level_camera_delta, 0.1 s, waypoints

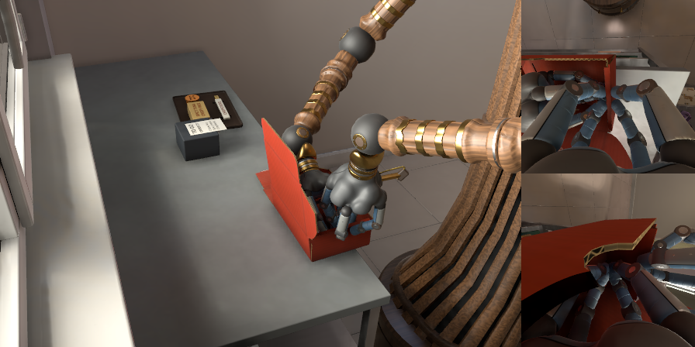R 175 858 994, 28 49 -82, -55 -62 -56, 0, tips 0 -8 178, 10 1 180, 0 11 180, -9 2 178. L 201 803 976, -7 98 19, 89 14 -42, 17, tips 0 20 175, 18 2 175, -3 -17 175, -21 1 176. Base. Camera 1675, 0 56 83, 100 0 0

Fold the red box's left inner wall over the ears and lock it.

R501507501500500499500t500523483i462499472m499462471r535498475 L498476496503500501491t500498498i493498496m503506496r509499494 B500500500
